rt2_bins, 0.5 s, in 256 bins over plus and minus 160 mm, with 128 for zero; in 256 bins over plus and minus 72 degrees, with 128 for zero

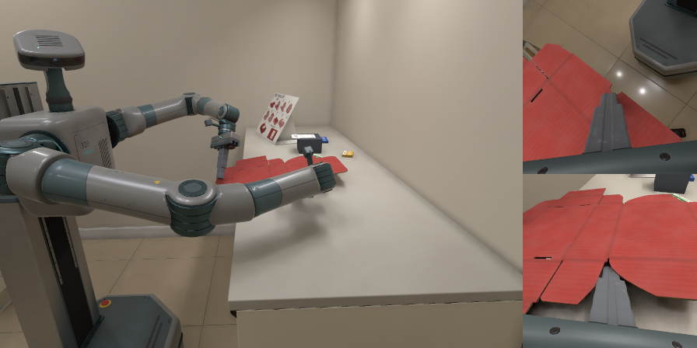R 751 47 877, -15 88 -45, 99 11 -10, 0. L 483 189 873, -13 -54 -83, -71 64 -30, 0. Base. Camera 623 -914 1274, 2 94 -34, 100 -2 -2

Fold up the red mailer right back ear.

0 128 128 128 128 128 128 254 152 139 146 114 143 145 255 128 128 128
